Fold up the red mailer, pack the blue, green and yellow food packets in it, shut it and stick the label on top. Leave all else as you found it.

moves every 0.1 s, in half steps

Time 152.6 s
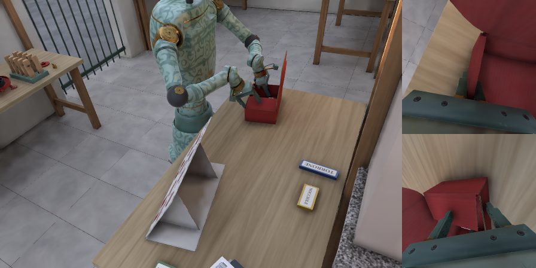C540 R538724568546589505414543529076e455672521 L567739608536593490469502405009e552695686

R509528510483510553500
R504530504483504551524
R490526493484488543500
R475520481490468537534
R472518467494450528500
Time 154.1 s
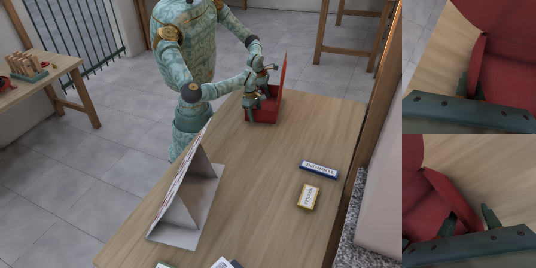C540 R541735554520598491437506423050e466673525 L567739608536593490469502405009e552695685

R538504494481456479482
R538500502481458479500
R536500498479462481483
R524502499487476489500
R512504493496490494490
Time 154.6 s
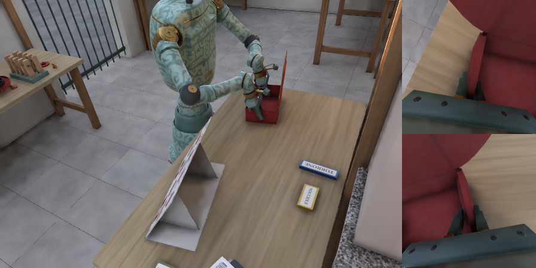C540 R549735554539591488468501405023e465675525 L567739608536593491470502405009e552695685

R506506492504496496490
R503504490512494495490
R504502492508496498490
R504502494500500500491
R504500496490504503492
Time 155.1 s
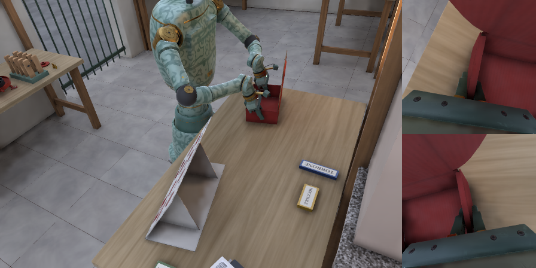C540 R549734553542591495472507404015e461674524 L567739608536593491470502404009e552695685

R504496494484508505492
R506496496488506503493
R506498498496504500495
R506498500500502500495
R506498500500502500495
R506500500500502500497
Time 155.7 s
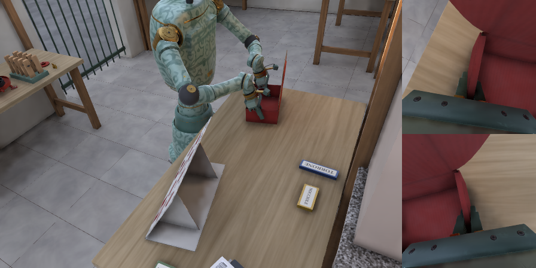C540 R549734552540591487470500405009e464674525 L567739608536593491470502405009e552695685

R512510497500500500500
R518524497500498500500
R516536495500500500507
R512548497
R506544498502502500507
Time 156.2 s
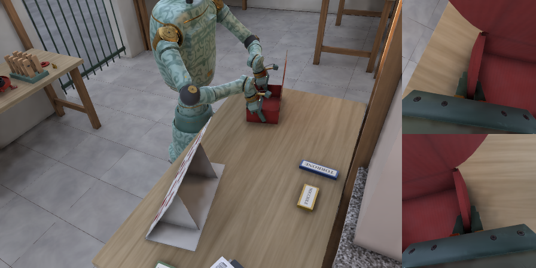C540 R551738551540591488472500404010e465676526 L567739608536593491471502404009e552695685

R504540500
R504538500
hold
hold
hold
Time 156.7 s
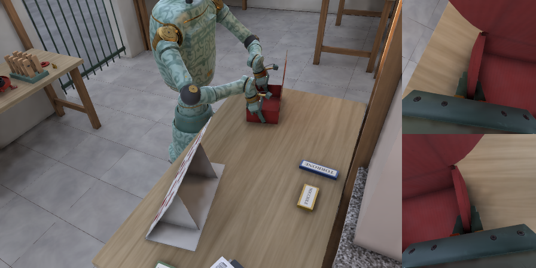C540 R550739551538592488472499404009e466676526 L567739608536593491471502404009e552695685

R506534500500502494509
R506536500
hold
R508536498
R508536498
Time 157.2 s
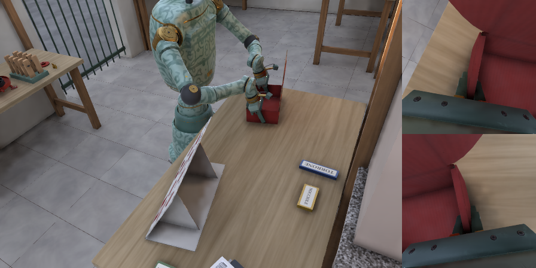C540 R550739552537592489472499404010e466676526 L567739608536593491471502404009e552695685

hold
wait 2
L502530500502504494509
L506532500498502492500
L510532497493500488509
L512534497493498486500
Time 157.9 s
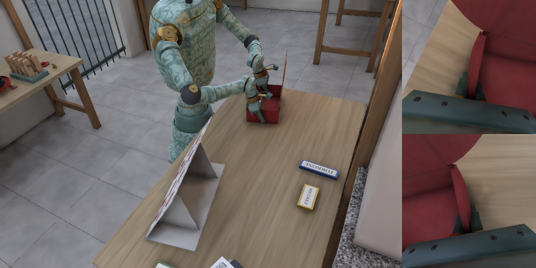C540 R550739552537592489472500404010e466676527 L567740608536593490471500404010e552695685

hold
hold
R506506496500500502500 L506504496500500502500
hold
R508504498500500496500 L508504496500500496500
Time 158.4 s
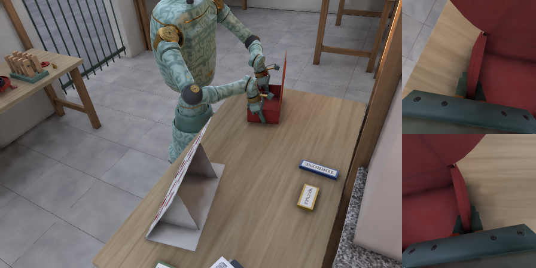C540 R551739551534593489472500404010e467676526 L568740608534594490472500404010e552695685

L498506500
hold
R504510502500502496512 L500510500498500496512
R512512499497502488500 L506514500497500488500
R516506499497500486512 L508508500497500486512
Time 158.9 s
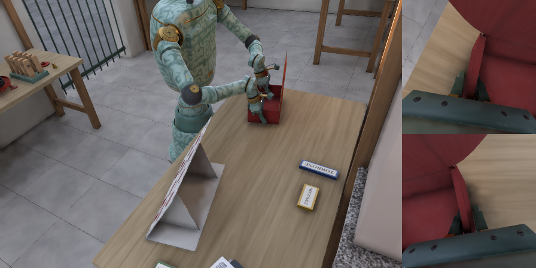C540 R552739551538592489472500404022e466676526 L569739607537592489472500404022e552695685

R512492499 L504494500497500490500
R502474502 L498474502
R488450505500502496500 L486450505
R472428510 L470428510
R461416512 L461416512
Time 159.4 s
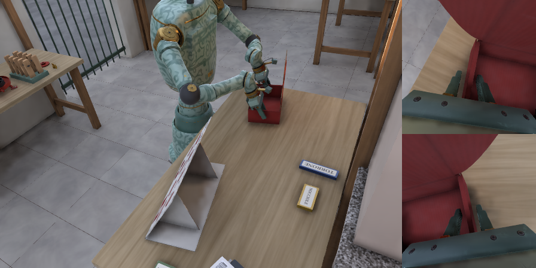C540 R550729551541590488472500404034e464672523 L566729608541590487472499404034e553694686

R464428510 L464428510
R480464507 L480462505
hold
hold
hold
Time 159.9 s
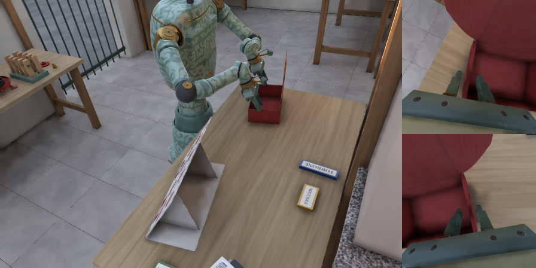C540 R545719553542590488472500404034e461668520 L562720610541590487472500404034e554693684

R498500500
hold
L496500502
L494500502
hold
hold
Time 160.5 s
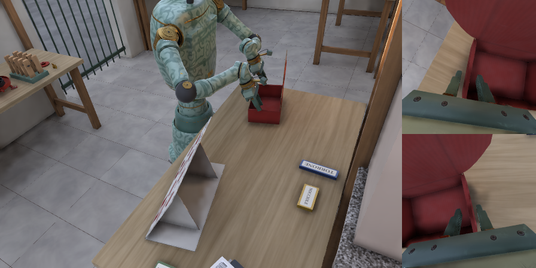C540 R545719553541590488472500404034e461667520 L561720610541590487472500404034e554693684

hold
R500452502 L498472500e524472493
R500404500 L498448502e547442489
R498384500 L500458502e542444492
R498384500 L500484502e522468497
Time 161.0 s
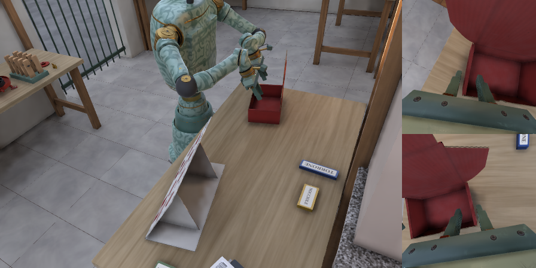C540 R545701553542590488472501404034e463660518 L561712610542590487472500404034e560685682

R500384500 L500496500
R500382500
R498384500
R498386500
R500384500
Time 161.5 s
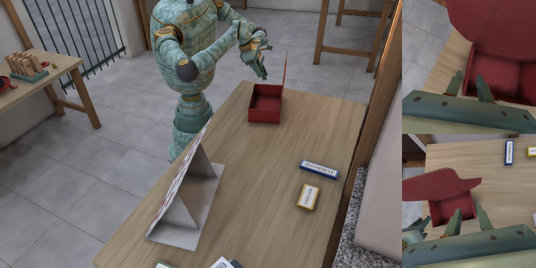C540 R545670553542590488472501404034e466642517 L561712610541590488472500404034e561683682

R500394500
R498434500
R498476500
hold
hold
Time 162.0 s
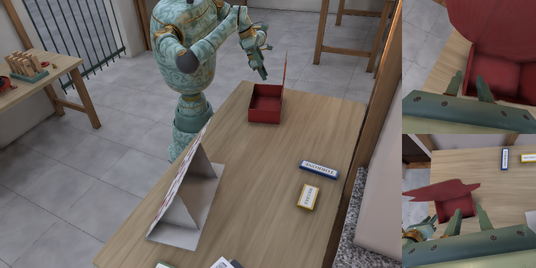C540 R545658553541590488472501404034e467632518 L561712610541590488472500404034e561683682

hold
hold
R498500502
L500498502
R498498502
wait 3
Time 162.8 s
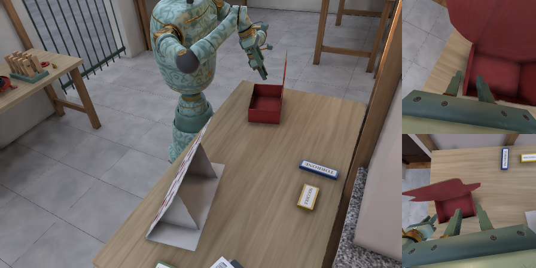C540 R544658553541590488472500404034e467632518 L561712610541590487472500404034e561683682

B500498503
B501493513
B503487528
L500500498 B506480543
B508473555
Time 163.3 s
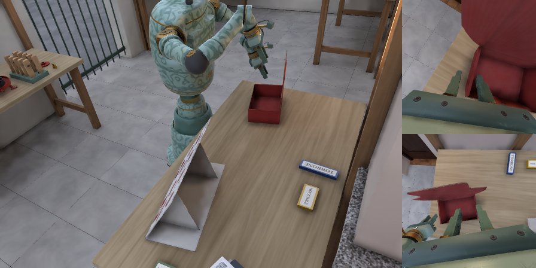C540 R552658556542590492481500402034e476632514 L563712614542590491481500402034e557683685

B509469564
B509466570
B510464574
B511464575
B510466572
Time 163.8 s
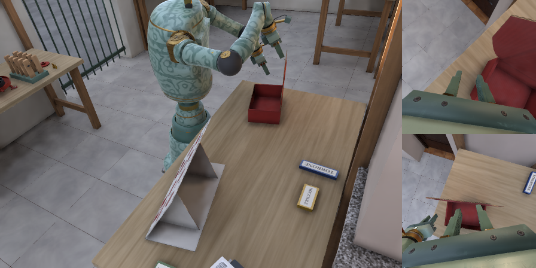C540 R570658566543590504507501400034e507632506 L566712625543590503507500400034e542683692

B509469565
B507473555
B506479542
B504485529
B502493515
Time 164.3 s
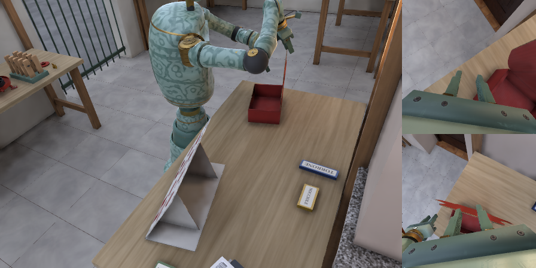C540 R580658575542590511524501403034e531632505 L566712632542590510524500403034e531683695

hold
hold
hold
hold
R500500500
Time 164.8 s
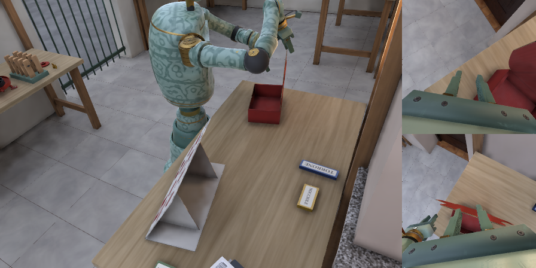C540 R580658575542590511524501403034e532632506 L566712632542590510524500403034e530683695

hold
hold
hold
R504486460500508504503 L488498535488476503500e500476542
R510476419502516506506 L476496569476454507500e488468581
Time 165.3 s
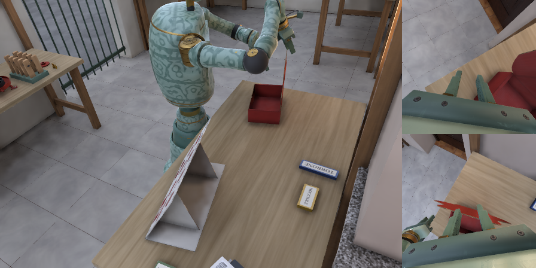C540 R581656569540591509520501402040e530632504 L565712637540591509535495406034e530681698

R510494399502520508500 L469494584470444510500
R510526397502518508504 L469496584472442510500
R512546397502518508500 L471496586475438511500
R512552399500520506503 L471496584475438511500
R511556403500520506500 L471496584477438513500
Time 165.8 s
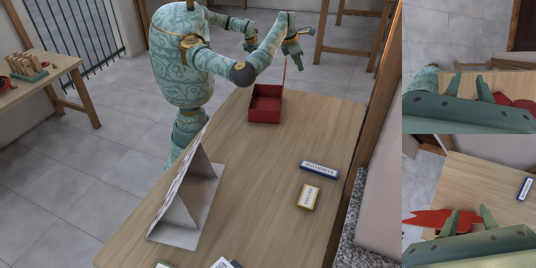C540 R584665542536593505502504400047e518637492 L557711659528596504578480441034e520675722

R509558405500520508503 L471496584479440513500e438476572
R509560407500520508500 L471496584483440513500e436474566
R511562407500520506503 L472498578485442513500
R509564409500518504500 L483498549490464509500
R509564409500518504503 L493498520496486504500
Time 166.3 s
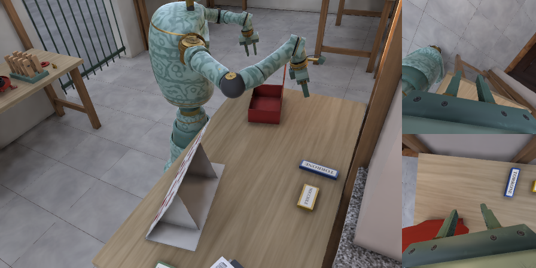C540 R587682518530595500484505401056e508643485 L551710677518598500597483483034e505669738

R511566409498520506500
R511568411498520506503
R509566413498518506500
R509566411498520504503
R509568411498520504500
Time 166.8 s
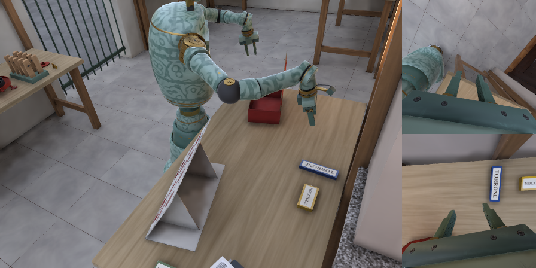C540 R590700494524597495466504406062e505648484 L551710677517599500597483484034e505668738

R511570413498520504504
R511568415498518504500
R511568415498518504503
R511568415498520502500
R512562419496518502500
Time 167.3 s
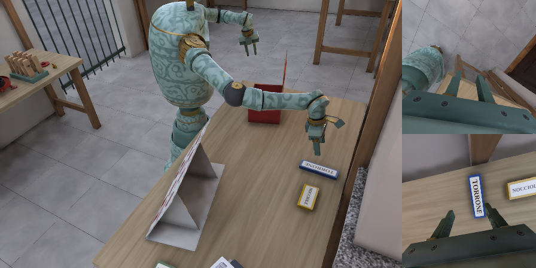C540 R592719470518598491450501413069e510655488 L551710677517599500597483484034e505668738

R507538450498512502500
R503512484
hold
R500498502498500498500
hold
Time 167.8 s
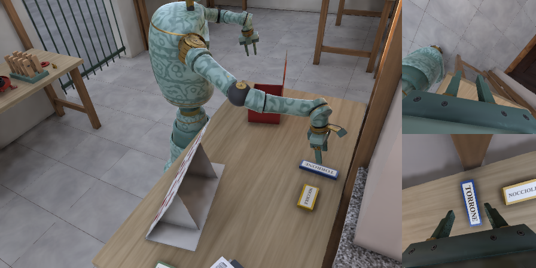C540 R593723466518598489447500415069e514657491 L551710677517599500597483484034e505668738

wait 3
R500496502
hold
hold
R500498500
hold
hold
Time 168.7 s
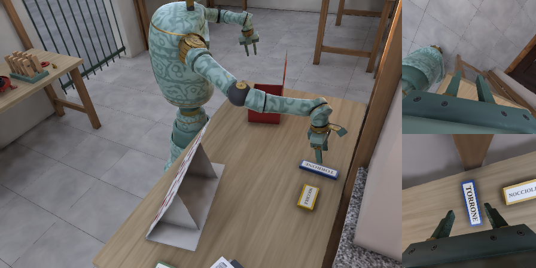C540 R593722466518598489447500415069e514657491 L551710677517599500597483484034e505668738

R496536496500500500497e506508506
R494570494
R494578494500502500500
R498562498
R498542500
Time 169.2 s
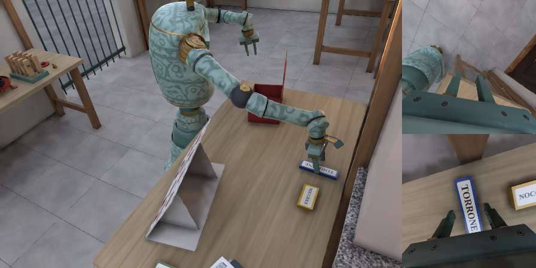C540 R593737465517598489447500416066e517663496 L551710677517599500597483484034e505668738

R498526500
R498510498500500500497
R500502500
hold
R500498502500500500497
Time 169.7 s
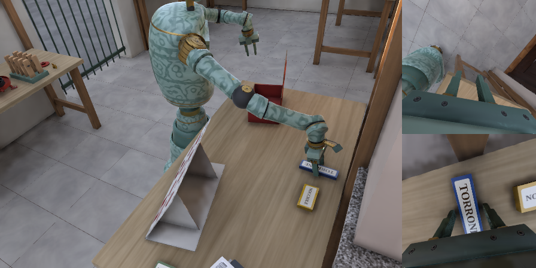C540 R592740465517598489447500415063e519665497 L551710677517599500597483484034e505668738

hold
R500498500500500500497
hold
R500500500500500500497
hold
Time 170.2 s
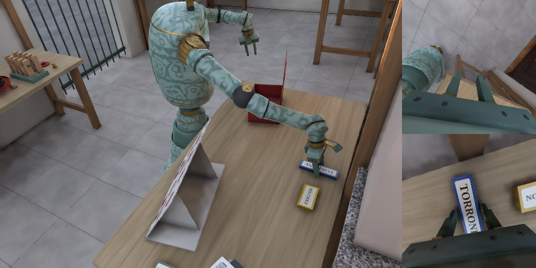C540 R592740465517598489447500415054e519665498 L551710677517599500597483484034e505668738

R498498500500500498497
R498498500
R498500500500500500497
R500500500
R500498500500500500497
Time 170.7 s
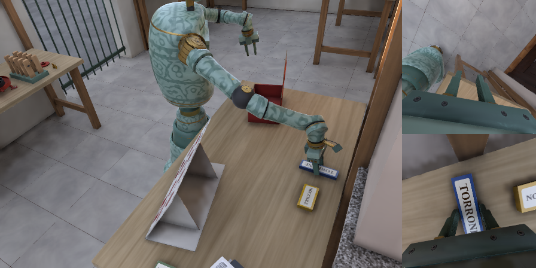C540 R592740465518598489447500415048e518665497 L551710677517599500597483484034e505668738

hold
R498500500500500500497
hold
R500500500500500500497
hold
hold
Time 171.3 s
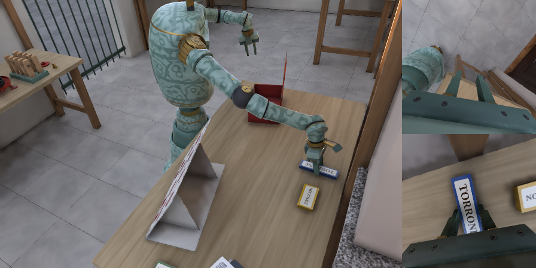C540 R592740465518598489447500415041e518665497 L551710677517599500597483484034e505668738

hold
R468490508500508500500
R435482516502518502500
R411474523502522502500
R404470539502524502500
